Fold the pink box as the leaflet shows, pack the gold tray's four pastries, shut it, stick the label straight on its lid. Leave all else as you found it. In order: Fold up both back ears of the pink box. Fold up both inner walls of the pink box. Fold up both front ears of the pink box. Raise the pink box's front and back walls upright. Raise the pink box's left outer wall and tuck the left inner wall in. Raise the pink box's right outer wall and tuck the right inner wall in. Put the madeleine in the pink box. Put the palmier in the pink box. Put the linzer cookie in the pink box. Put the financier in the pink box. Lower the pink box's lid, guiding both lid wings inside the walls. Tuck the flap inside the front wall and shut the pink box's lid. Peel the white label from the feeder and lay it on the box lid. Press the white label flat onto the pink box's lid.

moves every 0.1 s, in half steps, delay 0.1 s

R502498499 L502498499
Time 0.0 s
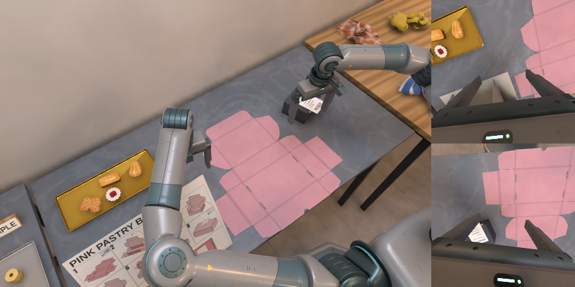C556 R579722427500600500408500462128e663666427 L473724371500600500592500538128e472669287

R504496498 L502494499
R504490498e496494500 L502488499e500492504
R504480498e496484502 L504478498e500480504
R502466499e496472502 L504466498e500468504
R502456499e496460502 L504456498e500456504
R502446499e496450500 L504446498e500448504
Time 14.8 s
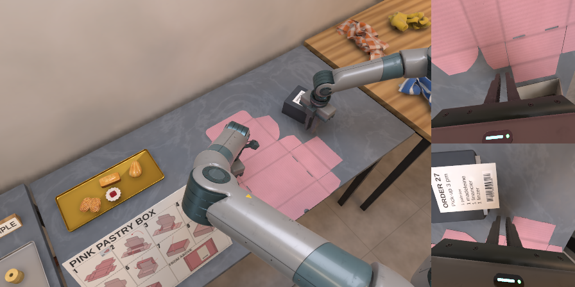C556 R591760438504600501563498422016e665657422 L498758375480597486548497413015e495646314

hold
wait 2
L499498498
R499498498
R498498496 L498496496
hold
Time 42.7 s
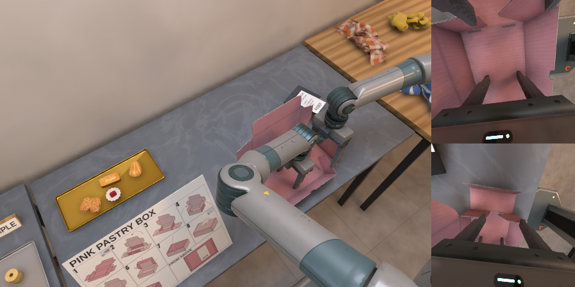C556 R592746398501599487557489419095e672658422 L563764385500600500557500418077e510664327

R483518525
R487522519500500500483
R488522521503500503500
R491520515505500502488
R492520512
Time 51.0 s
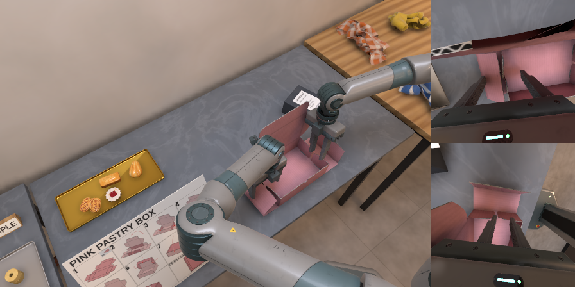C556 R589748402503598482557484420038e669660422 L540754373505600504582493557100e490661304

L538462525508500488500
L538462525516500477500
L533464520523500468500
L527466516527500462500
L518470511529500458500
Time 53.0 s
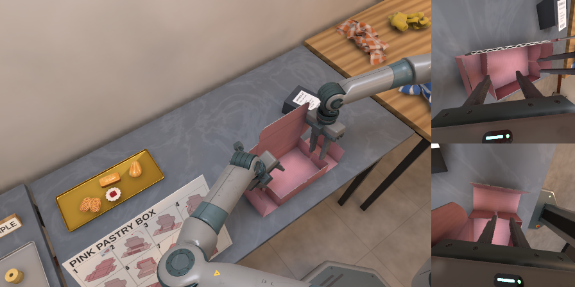C556 R589748402503598482557484420037e669660422 L545745376542586529571449549062e482667281

L492532497479500531500
L492532497482500528500
L493534494483500525491
L496536495482500523500
L497538497484500523500
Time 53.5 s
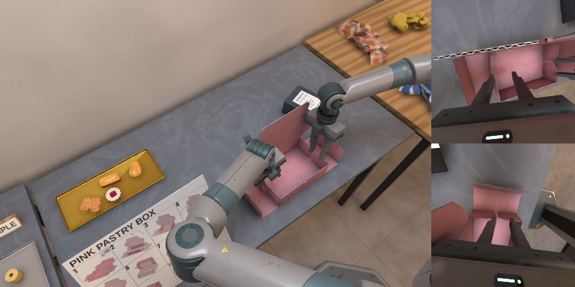C556 R589748402503598482557484420038e668660422 L544748376523596516579472555050e486663295

L496542495484500523500
L496546495484500523495
L498556495480500524500
L500570496479502527500e550518572
L498578496483502521500e543524555
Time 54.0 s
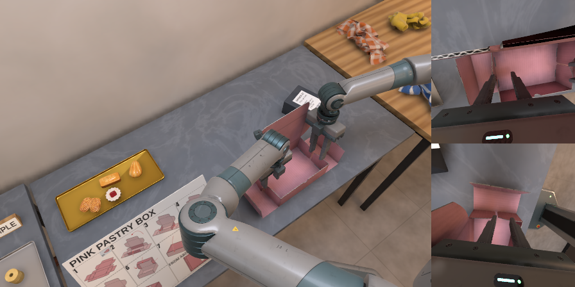C556 R589748402503598483557484420038e668660422 L544750376506600506581491558045e491661304

L497584493489502509496
R499502503500500500500 L497500503500500500500
L498466505503500501504
L502460504
hold
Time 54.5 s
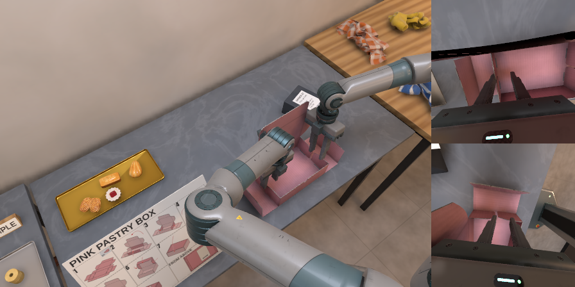C556 R589748402503598482557483420038e669660422 L543753376501600502582498557045e494661310

R498502501
L499498498500500500460
R500508500 L499494498500500500460
R500512500 L498486496500500500460
R500514500 L499468498500500500487
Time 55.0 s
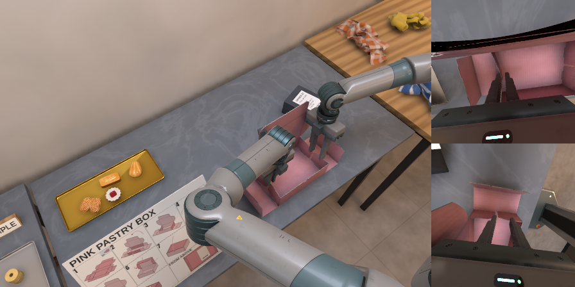C556 R589748402503598483557484420038e669660422 L543752376501600502582498557003e493660309

L498448496500500500540
L492430493500500500540
L483418486499500498540e477448478
L465432472500500496540
L448454458501502493540
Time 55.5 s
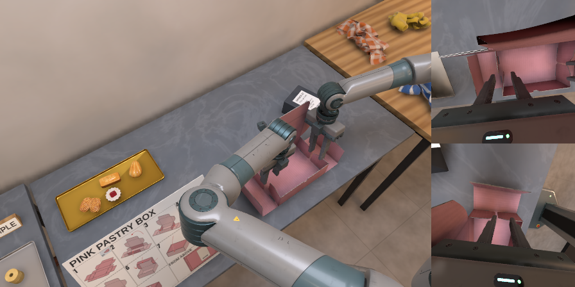C556 R589748402503598482557484420038e669660422 L541740375501600503582497558060e491654307

L444488455501502493540
L451512460502500495534
L469520475
L483514488501500497500
L496506495
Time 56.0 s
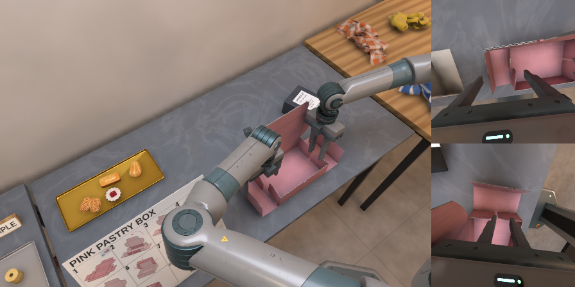C556 R589748402503598482557484420038e669660422 L532739368505600504582493557118e485652296

hold
hold
L503530503
L504560505500502500494
L503586503
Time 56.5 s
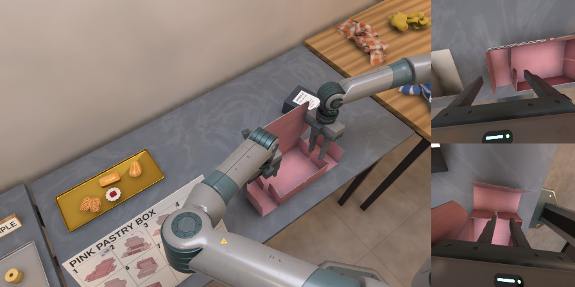C556 R589748402503598482557484420038e669660422 L532743368506600504582493557118e485655295

L501594502499500503482e518552516
L504590500e517548514
L508582503501500502500e519542518
L514562507
L518542510
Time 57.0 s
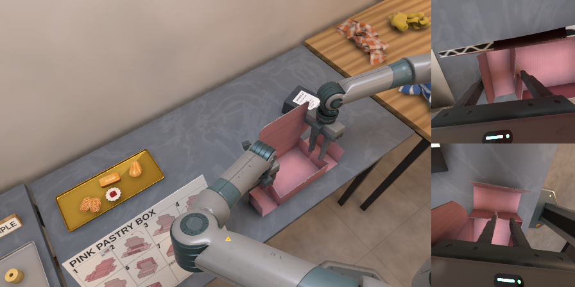C556 R589748402503598482557484420038e669660422 L533759368505600503582494557100e487662297

L518522511
L516510510
L512500508
L507492506
L510482507
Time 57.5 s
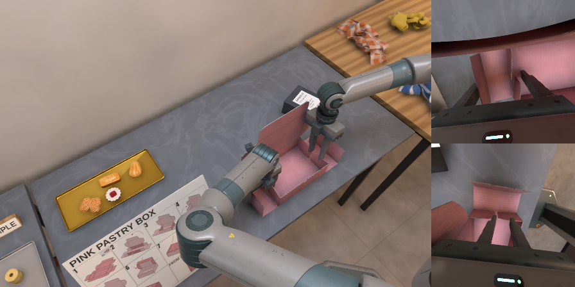C556 R589748402503598482557484420038e669660422 L535763370505600504582494557101e489665300

L512472508
L516466510
L518464511
L519464513
L522466514
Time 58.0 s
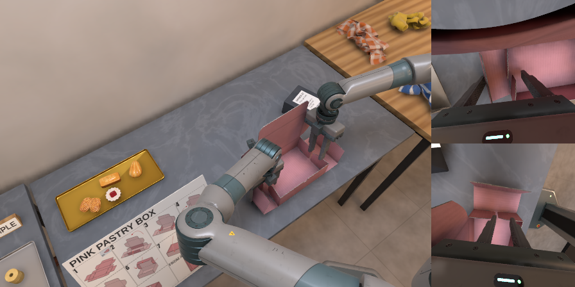C556 R589748402503598482557484419039e669660422 L536758371505600503582494557101e489663301

L524466515
L525468517
L528470518
L528474518501500497500
L531476519
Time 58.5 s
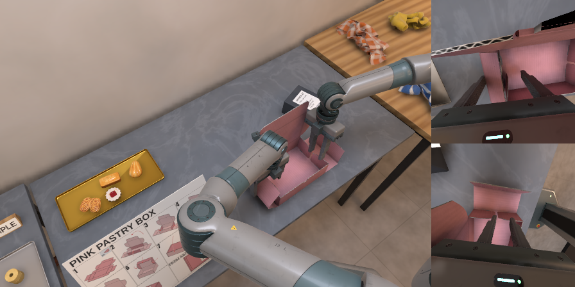C556 R589748402503598482557484420038e669660422 L540752373504600503582494557101e490661304

L531476519503500497500
L530474517509500487500
L527472516516500477500e482502469
L524474515522500466500
L523476516527500462500
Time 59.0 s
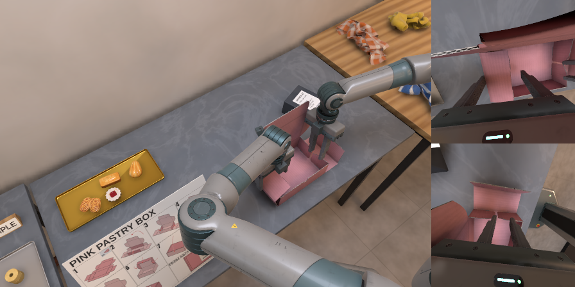C556 R589748402503598482557484420038e669660422 L546747377512599508582486556100e491660305

L518478511529500458500
L512480508528500459500
L506484504521500469500
hold
hold
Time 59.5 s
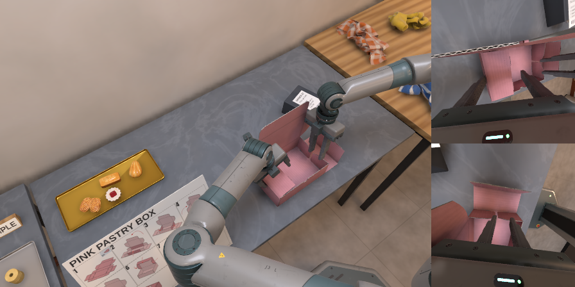C556 R589748402503598482557484420038e669660422 L548743379536590524574457551100e485665290

hold
hold
hold
L500496500508500490500
L497494497513500481500
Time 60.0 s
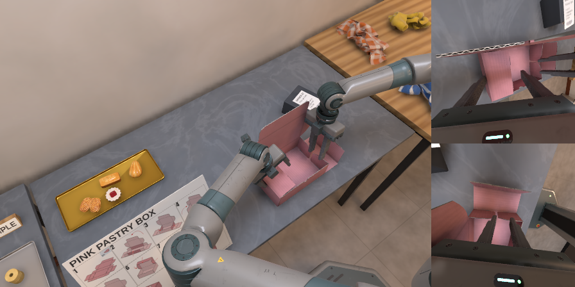C556 R589748402503598482557484420038e669660422 L548743379537589525573455551100e484666288

L491498495513500481500
L488504492509500487487
L488508492503500497500
L490514492498500505476
L492522493490500516500
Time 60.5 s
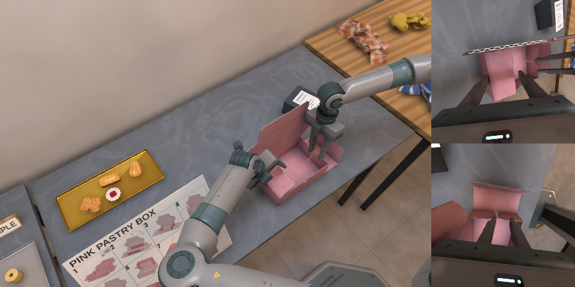C556 R589748402503598482557484420038e669660422 L546743377545584531569446548077e483669281

L495530494482500528487
L496530495479500531500e517476567
L498528496481500531500
L497526497483500525500
L494524496483500525490
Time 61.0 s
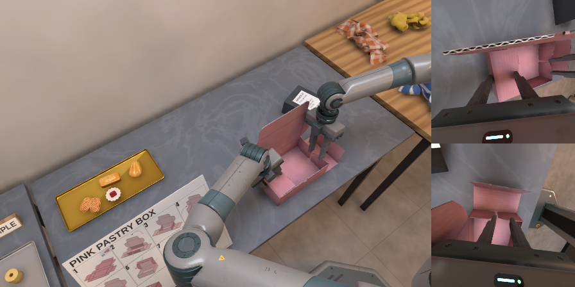C556 R589748402503598482557484420038e669660422 L545749376530593521577463552062e484666289

L494528496479500531500
L497536497474500536494
L497544497473500538500
L497548499475500538500
L498546496482500528500
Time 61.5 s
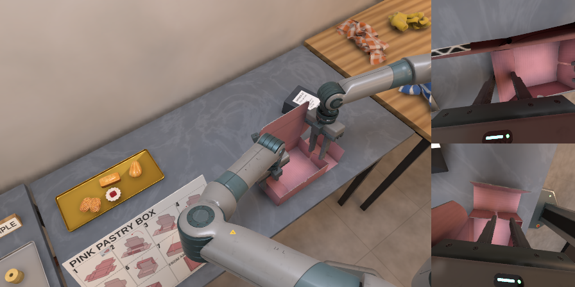C556 R589748402503598482557483420038e669660422 L544755376510599506582488556046e490664302

L497540497489500518495
L493528494
L490518492499500503488
L486508489e494498492
L486504489500500500490
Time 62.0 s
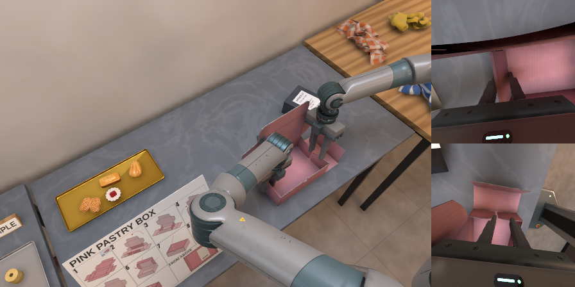C556 R589748402503598482557483420038e669660422 L542762375500600500583500556030e495666310

L486500489500500500486
L484500490
hold
hold
L490500493497500503491
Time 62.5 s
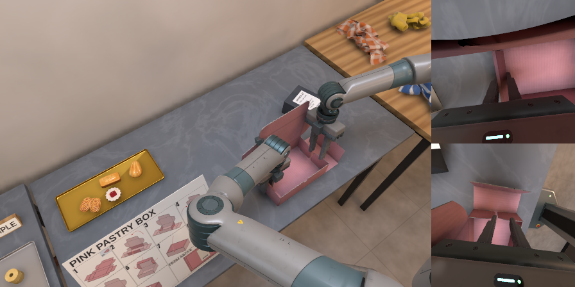C556 R589748402503598482557484420038e669660422 L541762374501600501583499556019e494666308

L490500493497498503491
L491500495497498503492
L493500494497498503493
L497504497499500503495
L497508497
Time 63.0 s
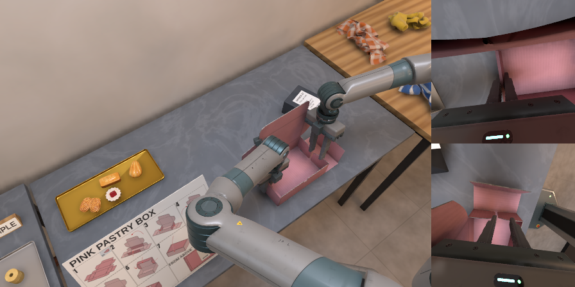C556 R589748402503598482557484420038e669660422 L540762373501600501582499557006e494665307

L499512498
L499516498
L499520498
L499522498
hold
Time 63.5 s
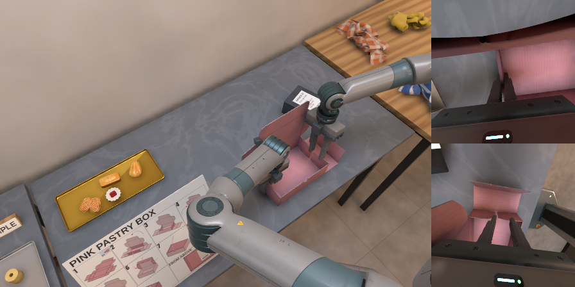C556 R589748402503598482557484420038e668660422 L540762373500600500583500556006e494666308

hold
L499518498
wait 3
R500500500
R500484500
R500454500502506499500
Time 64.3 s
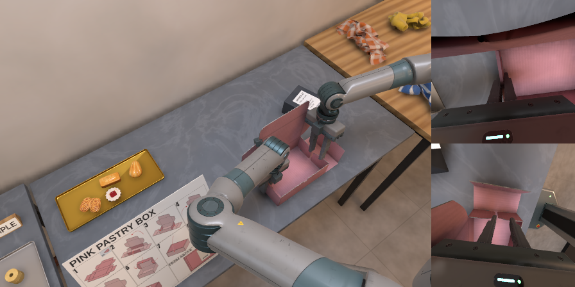C556 R589748402503598482557484420038e668660422 L540763373500600501583500556006e494666308

R503424501502514499500
R508422503504534498500
R518442505503556497500e532468508
R523464507503574497500e540476506
R526478508502582495540
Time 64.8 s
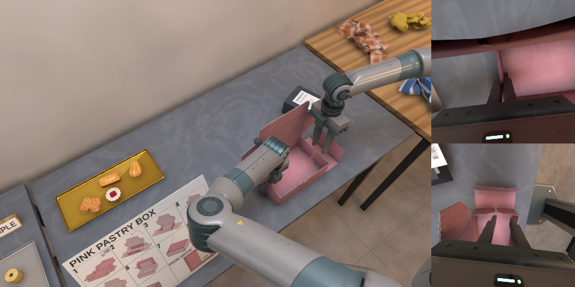C556 R590738403501599484545485412038e672654423 L540763373500600500583500556006e494666308

R526482508504584494540
R526484510504586494540
R526486510504586494540
R525488511505586496532
R517498514505586496500
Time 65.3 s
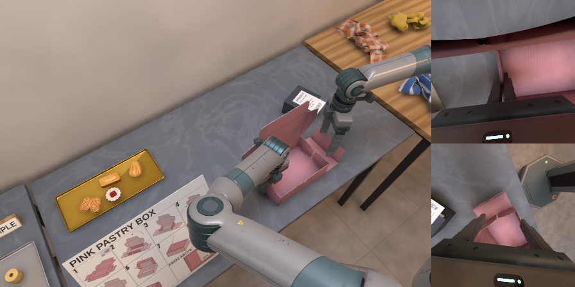C556 R595734404496599487490487401115e680652424 L540763373500600500583500556006e494666308

R506510519505586496500e511502500
R497522523504586494500
R492530526504584494500
R489530525504574494500
R490528522505562496500
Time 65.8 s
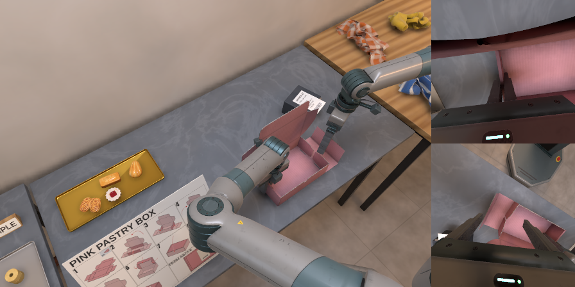C556 R597736408494600493437491423118e683653424 L540763373500600500583500556006e494666308

R493518514504542498500
hold
hold
hold
R500500500
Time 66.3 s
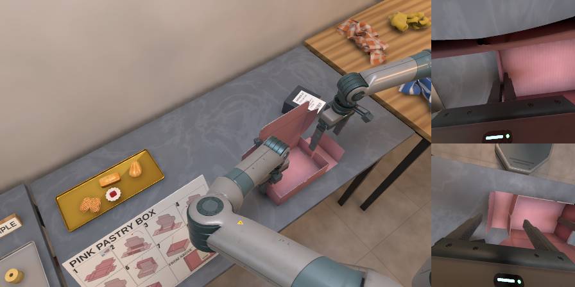C556 R595740411494600497418493444118e682655423 L540763373500600500583500556006e494666308

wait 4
R498500501
hold
hold
R499500498
hold
hold
R498522496
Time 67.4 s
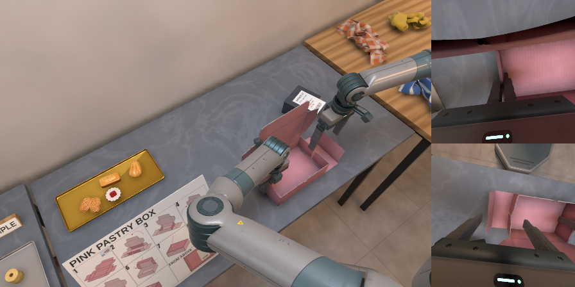C556 R595740411494600497418493444118e682655423 L540763373500600500583500556006e494666308

R496546495499500498500
R496574495
R496588495499500498482e481546491
R498596496500500500500e484548490
R496592495
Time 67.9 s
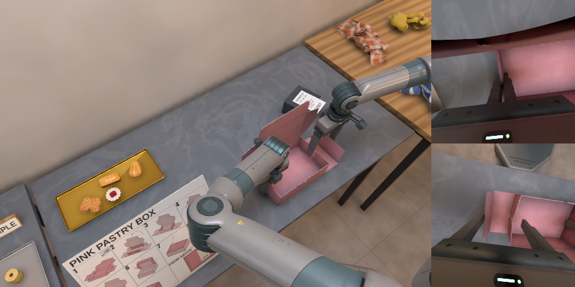C556 R594753411495600496418494444100e679662422 L540763373500600500583500556006e494666308

R492572493
R486548489
R483524488
R484510490
R490500492
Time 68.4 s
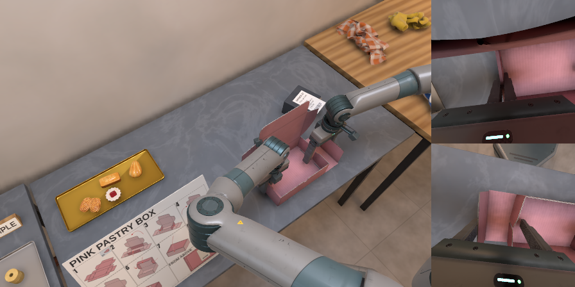C556 R593763409495600496418493444100e676667421 L540763373500600500583500556006e494666308

R490492493
R490480493
R487466491
R483456488
R480450485
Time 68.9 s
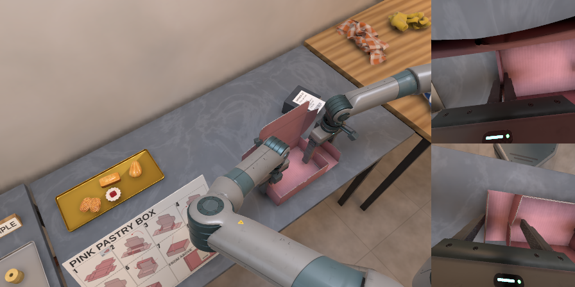C556 R592760409496600497417495444102e675667421 L540763373499600500583500556006e494666308

R477452482
R474456481
R475468483
hold
R498502496
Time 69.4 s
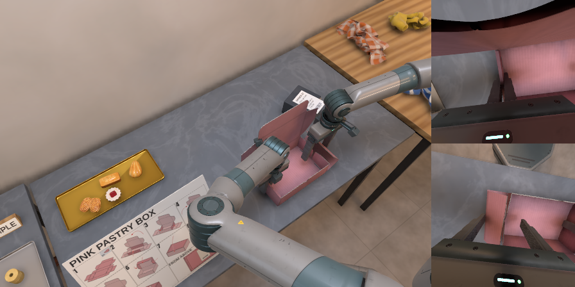C556 R589752407496600497417495444101e672663421 L540763373500600500583500556006e494666308

R514524507
R524546513e525520497
R524558515e524524496
R512548508
R500532500
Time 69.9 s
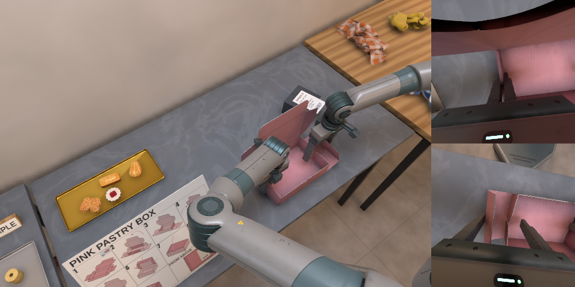C556 R592758409495600497418494444101e675665421 L540763373500600500583500556006e494666308

R490514493
R487504491
R486498489
R486492489
R483484488
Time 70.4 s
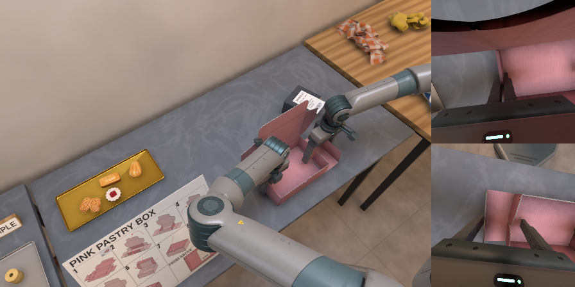C556 R592761409496600497417495444102e674667421 L540763373499600500583500556006e494666308

R480474485
R477468482
R473466479
R470468478
R467472475
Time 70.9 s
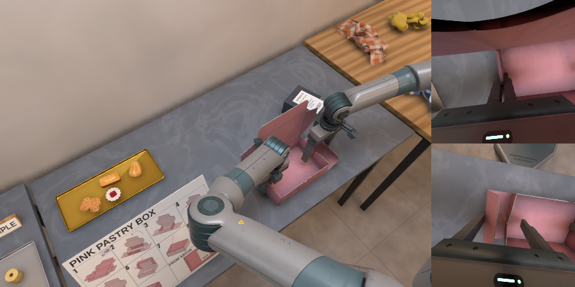C556 R590756408497600498417496444103e673665421 L540763373499600500583501556006e494666308

R466476474
R463478473
R463482473
R467480475494500507500
R470476478490500516500
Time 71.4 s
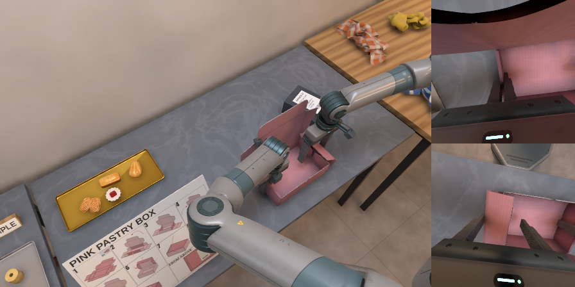C556 R585751404496600497418495444100e669663421 L540763373500600500583500556006e494666308

R473470479483500525500
R477470482476500535500e563510502
R479468483473500538500
R483470488471500542500
R490472492472500541500
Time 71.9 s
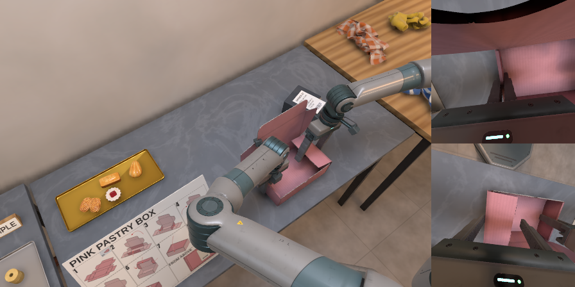C556 R580746401478596485420473446100e675664421 L540763373500600500583500556006e494666308

R494480496479500531500
hold
hold
hold
hold
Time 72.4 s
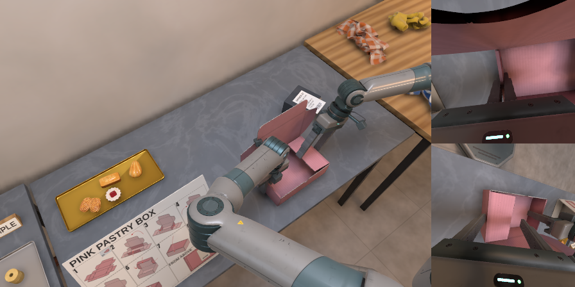C556 R579743400463589474426455450100e687668420 L540763373500600500583500556006e494666308

hold
R503496503492500512500
R508494507486502522500
R511496510486502522500
R514502511493502514487
R513508509498500505500
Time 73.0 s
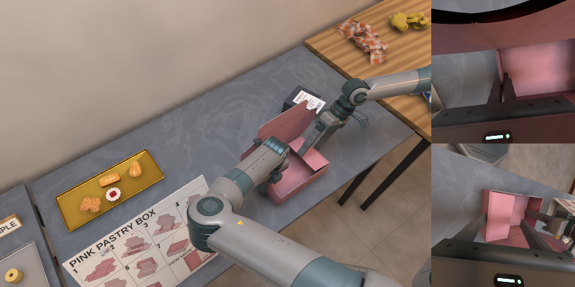C556 R580742401456585470430447453100e693670419 L540763373500600500583500556006e494666308

R512514508503500497476
R511524506510500484500
R508532503518500472487
R506532504523500468500
R503528501521500469500
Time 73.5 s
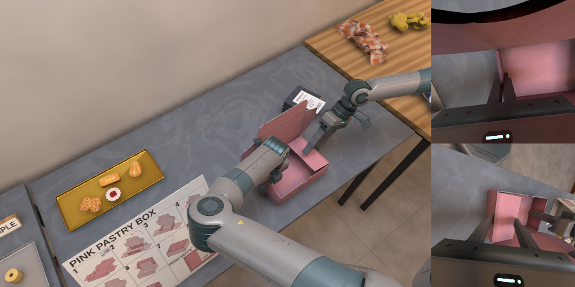C556 R582746403459587473428451451062e693670419 L540763373499600500583500556006e494666308

R503524503519500474500
R504522505517500475490e442484507
R503522503516500477500e441486505
R503522503516500477500
R503522501516500477500
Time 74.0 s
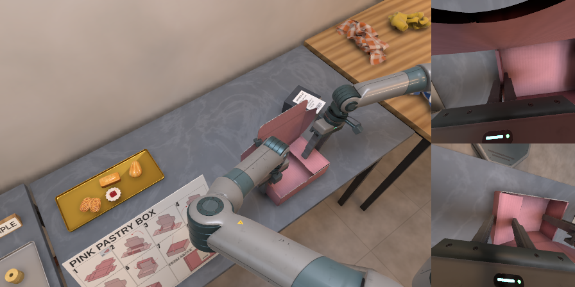C556 R583751403477596484421472446052e681667421 L540763373499600500583500556006e494666308

R503522501515500476494
R504532500518500472500
R502542499519500469497
R503544501517500475500
R503540501510500484497
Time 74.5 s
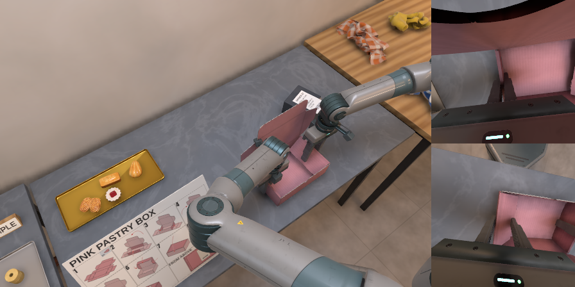C556 R584756404494600495418492444043e669666420 L540763373499600500583500556006e494666308

R509528505
R511520506502500499489
R515508509
R514506507501500502490
R515502509500500500486
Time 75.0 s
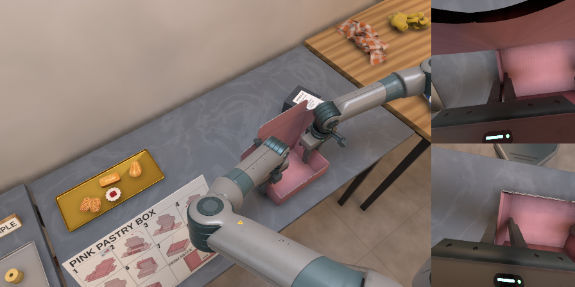C556 R585762405500600500417500444030e664668419 L540763373499600500583500556006e494666308

R515500509
hold
hold
R510500507503500497491
R510500507503500497491
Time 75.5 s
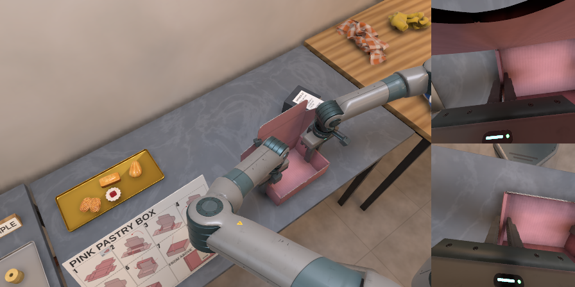C556 R586762405499600499418499443019e667668419 L540763373500600501583500556006e494666308

R506502504501500497493
R505502502501502497494
R503502501501500497495
R502506499
R500512500
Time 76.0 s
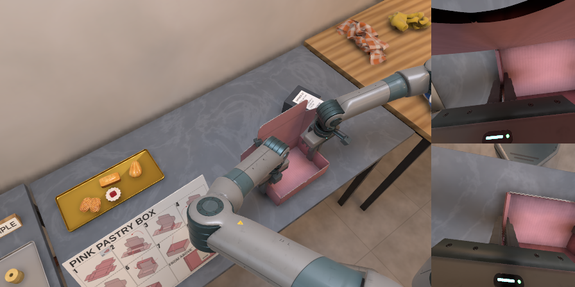C556 R587761406500600500417500444006e667668420 L540763373500600500583500556006e494666308

R500516500500500500500
R500520500
R500522500
R500522500
hold
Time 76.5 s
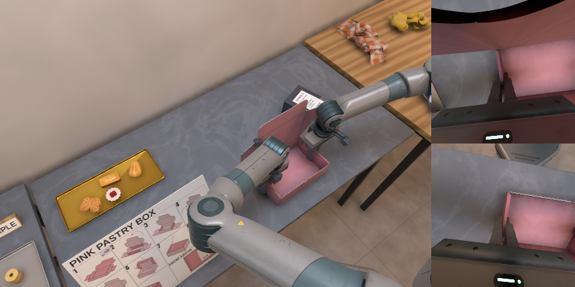C556 R587762406500600500417500444006e667668419 L540763373500600500583500556006e494666308

hold
R500508500500500500528 L502504499500500500528
R500494500e499490503 L502492499
R499460498 L503468501
R499422498 L504442498
